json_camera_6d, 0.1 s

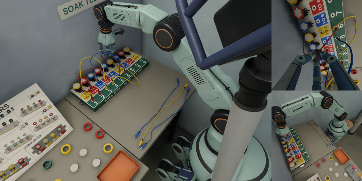R -155 -206 987, -8 58 81, 1 82 -58, 0, tips 0 -5 148, 5 4 149, -6 4 148. Base. Camera 781, -3 -65 -76
{"arm": {"position": [-0.155, -0.206, 0.987], "rotation": [0.997, 0.036, 0.067, 0.009, 0.816, -0.578], "gripper": 0.000, "thumb": [0.000, -0.005, 0.148], "index": [0.005, 0.004, 0.149], "middle": [-0.006, 0.004, 0.148]}, "base": [0.000, 0.000, 0.000]}

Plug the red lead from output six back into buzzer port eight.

{"arm": {"position": [-0.156, -0.212, 0.985], "rotation": [0.997, 0.052, 0.061, -0.008, 0.819, -0.573], "gripper": 0.010, "thumb": [0.000, 0.010, 0.140], "index": [-0.014, -0.008, 0.136], "middle": [0.011, -0.007, 0.136]}, "base": [0.000, 0.000, 0.000]}
